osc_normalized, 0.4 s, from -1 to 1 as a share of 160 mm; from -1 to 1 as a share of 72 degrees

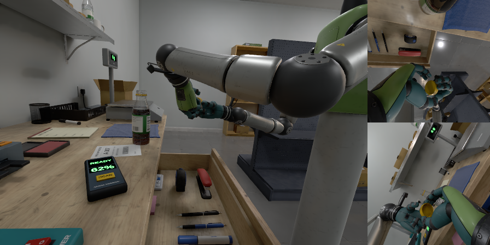R 524 128 320, 25 94 22, 97 -26 0, 33, tips 13 21 124, 24 67 125, 7 69 126, -10 43 56, -22 42 51. L 527 145 319, -29 -95 -15, -4 -15 99, 58, tips 15 -11 124, 24 -83 126, 6 -83 126, -10 -40 66, -22 -39 60. Camera 352 763 376, 33 -92 -21, -94 -35 6

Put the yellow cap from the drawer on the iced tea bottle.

[0.000, 0.000, 0.000, 0.000, 0.000, 0.000, 0.64, 0.006, 0.000, 0.000, 0.000, 0.000, 0.000, 0.000, 0.000, 0.000, 0.000, 0.000, 0.000, 0.000, 0.000, 0.000, -0.004, -0.006, -0.002, 0.000, 0.000, 0.000, 0.26, 0.000, -0.081, 0.000, 0.000, 0.075, 0.000, 0.000, 0.076, 0.000, 0.000, 0.000, 0.000, 0.000, 0.000, 0.000]
